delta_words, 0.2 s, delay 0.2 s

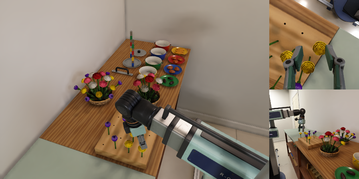R 36 672 490, 23 97 6, 20 1 -98, 46. Camera 773, 1 64 77, 100 -1 0

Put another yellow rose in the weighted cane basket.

R right 3 down 36 near 13 tipnear 1 cw 1
